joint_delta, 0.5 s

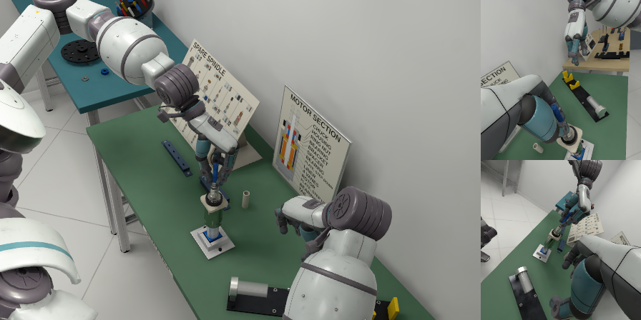R joints 82 54 -27 106 104 -98 -42, 641 -287 283, 0 1 -100, 4 100 1, 41, tips 22 15 146, 22 100 148, 9 54 93. L joints 136 48 -102 125 87 -44 41, 594 -19 272, -16 -21 -96, -71 70 -4, 1, tips 23 -42 153, 24 -70 155, 9 -56 78. Torso joints 389. Base. Camera 162 -707 1143, 42 57 -70, 84 -54 7

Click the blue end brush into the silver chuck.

Rt500500500i500500500m500500500 L494500498501491503503499t501485495i502514495m500500500 B500500500
